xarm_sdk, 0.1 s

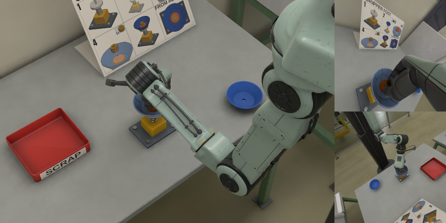R 556 -153 151, -1 0 -100, 35 -94 -1, 9, tips 21 37 149, 20 78 150, 8 53 83, -13 49 74. Base. Camera -127 683 1442, 37 -50 -78, -81 -59 -1
arm.set_servo_cartesian([555.9, -153.5, 150.9, -179.7, 0.6, 20.5])
arm.set_gripper_position(69)
arm.move_thumb(21.1, 36.6, 148.7)
arm.move_index(20.5, 77.6, 150.2)
arm.move_middle(8.2, 52.6, 83.1)
arm.move_ring(-13.2, 48.7, 73.8)
base.move(0.0, 0.0, 0.0)

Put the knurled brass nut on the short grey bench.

arm.set_servo_cartesian([557.0, -154.4, 150.9, -179.7, 0.0, 38.6])
arm.set_gripper_position(0)
arm.move_thumb(21.1, 51.6, 144.2)
arm.move_index(22.6, 62.9, 145.8)
arm.move_middle(8.2, 52.5, 80.5)
arm.move_ring(-13.2, 48.7, 71.8)
